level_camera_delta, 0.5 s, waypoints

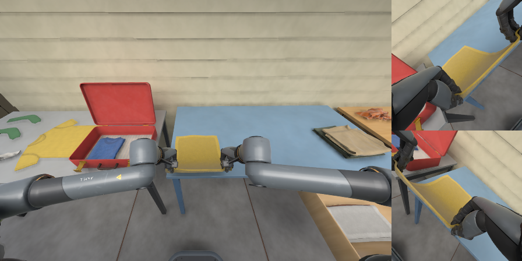R 129 503 305, -3 99 -15, -22 14 96, 0, tips 14 38 125, 24 53 125, 6 52 126, -13 48 121. L -101 505 302, 6 99 -15, -20 -13 -97, 0, tips 17 -38 124, 24 -50 125, 6 -50 125, -13 -47 121. Base. Head 0 43. Camera 1506, 0 68 73, 100 0 0

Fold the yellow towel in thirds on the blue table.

R501498499499500500501t507534485i499483492m500487493r500500500 L500498499499500500500t504470486i498519491m500511495r499499500 E499501
